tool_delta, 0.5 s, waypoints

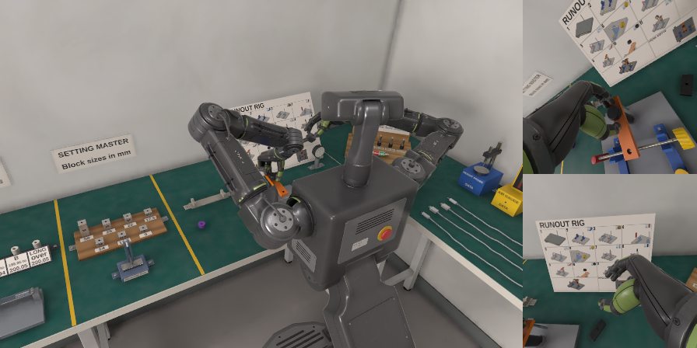R 212 679 1275, -63 76 -16, -24 0 97, 45, tips 15 17 124, 24 76 126, 6 76 126, -10 40 66, -21 39 60. L 58 753 1086, -1 100 0, 59 0 -81, 38, tips 15 -20 124, 24 -73 125, 6 -73 125, -10 -40 66, -22 -39 59. Base. Camera 882, 1 57 82, 100 -2 0

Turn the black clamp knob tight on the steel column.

R499500499500500500501t500500500i500500500m500500500r500500500l500500500 L501500500500500500473t500493500i500506500m500508500r500500500l500500500 B500500500
